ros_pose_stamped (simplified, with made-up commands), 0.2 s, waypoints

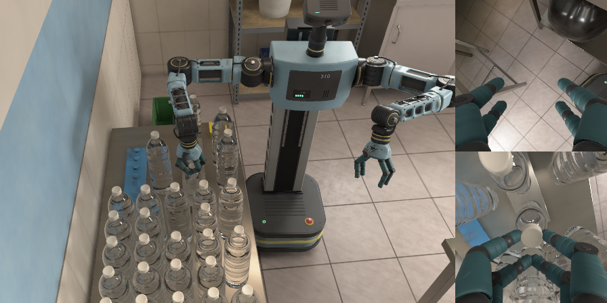R 384 -467 230, 0 1 -100, 28 96 0, 22, tips 19 -18 129, 19 20 130, -19 5 125, -19 -4 125. L 485 160 294, 41 -7 -91, -70 -66 -27, 71, tips 19 43 131, 19 -44 131, -19 -44 131, -19 44 131. Base. Camera 1386 -366 1371, -69 2 -72, 2 100 1
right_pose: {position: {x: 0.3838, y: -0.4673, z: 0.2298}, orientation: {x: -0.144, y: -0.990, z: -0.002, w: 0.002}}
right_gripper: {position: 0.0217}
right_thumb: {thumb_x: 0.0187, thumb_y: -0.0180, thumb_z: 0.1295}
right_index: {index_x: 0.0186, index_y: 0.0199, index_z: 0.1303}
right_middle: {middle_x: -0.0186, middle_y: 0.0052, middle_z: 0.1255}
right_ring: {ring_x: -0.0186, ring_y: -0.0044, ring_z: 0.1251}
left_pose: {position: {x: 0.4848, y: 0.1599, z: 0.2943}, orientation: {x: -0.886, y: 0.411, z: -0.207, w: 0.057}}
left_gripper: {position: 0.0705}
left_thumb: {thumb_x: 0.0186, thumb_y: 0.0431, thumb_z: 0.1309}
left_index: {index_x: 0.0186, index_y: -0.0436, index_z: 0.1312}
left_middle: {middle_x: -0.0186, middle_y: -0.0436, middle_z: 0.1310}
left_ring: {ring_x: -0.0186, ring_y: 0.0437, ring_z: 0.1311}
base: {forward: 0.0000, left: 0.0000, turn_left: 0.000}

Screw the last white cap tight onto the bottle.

right_pose: {position: {x: 0.3824, y: -0.4712, z: 0.2235}, orientation: {x: -0.272, y: -0.962, z: 0.001, w: 0.001}}
right_gripper: {position: 0.0072}
right_thumb: {thumb_x: 0.0187, thumb_y: 0.0115, thumb_z: 0.1137}
right_index: {index_x: 0.0186, index_y: -0.0241, index_z: 0.1013}
right_middle: {middle_x: -0.0186, middle_y: -0.0218, middle_z: 0.1059}
right_ring: {ring_x: -0.0186, ring_y: 0.0222, ring_z: 0.1056}
left_pose: {position: {x: 0.4851, y: 0.1599, z: 0.2939}, orientation: {x: -0.886, y: 0.411, z: -0.207, w: 0.057}}
left_gripper: {position: 0.0701}
left_thumb: {thumb_x: 0.0186, thumb_y: 0.0429, thumb_z: 0.1309}
left_index: {index_x: 0.0186, index_y: -0.0433, index_z: 0.1312}
left_middle: {middle_x: -0.0186, middle_y: -0.0432, middle_z: 0.1310}
left_ring: {ring_x: -0.0186, ring_y: 0.0435, ring_z: 0.1310}
